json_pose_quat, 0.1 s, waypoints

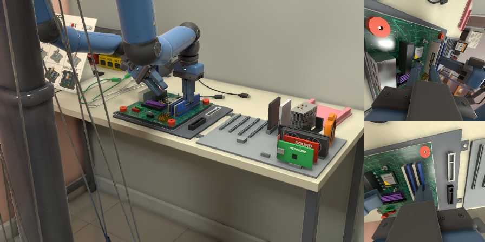R 440 -137 889, -1 0 -100, 0 -100 0, 5. L 446 -12 892, 0 -78 -62, 0 -62 78, 26. Base. Camera -798 -1001 1489, 74 53 -42, 58 -82 -3
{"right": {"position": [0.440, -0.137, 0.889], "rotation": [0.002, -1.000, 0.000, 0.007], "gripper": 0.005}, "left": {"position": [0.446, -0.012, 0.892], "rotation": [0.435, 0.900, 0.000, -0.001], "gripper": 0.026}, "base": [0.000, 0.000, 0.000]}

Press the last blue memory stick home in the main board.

{"right": {"position": [0.442, -0.138, 0.882], "rotation": [0.000, -1.000, 0.000, 0.000], "gripper": 0.000}, "left": {"position": [0.446, -0.012, 0.891], "rotation": [0.432, 0.902, -0.004, 0.002]}}
